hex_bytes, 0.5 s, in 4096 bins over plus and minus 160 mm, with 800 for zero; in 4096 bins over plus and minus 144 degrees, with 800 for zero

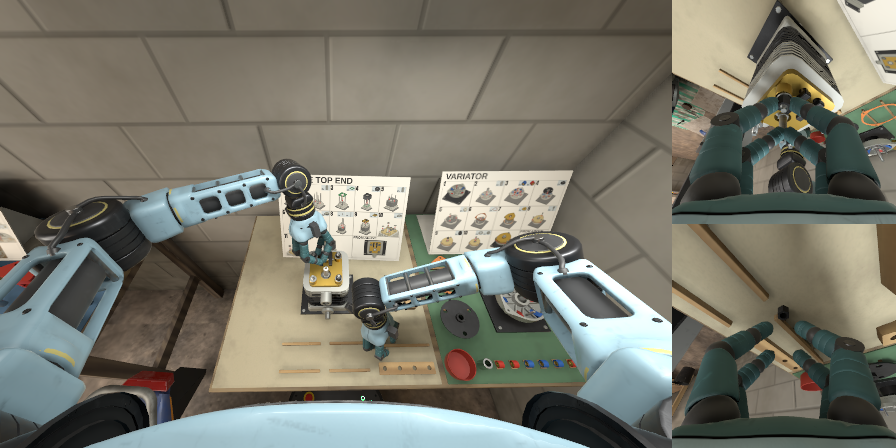R 129 678 126, 28 94 -20, 58 0 82, 21, tips 18 -19 131, 19 19 131, -19 18 131, -19 -19 131. L -48 505 290, 19 94 -28, 78 3 62, 7, tips 19 12 131, 19 -12 131, -19 -5 128, -19 6 128. Base. Head 0 52. Camera 1526, 0 79 62, 100 0 0

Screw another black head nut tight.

7FE804802800800800CFA80080080080080080080080080080080080082C7857F28C080AA13FFF80288783680075F85380079983D800872834800800800800800
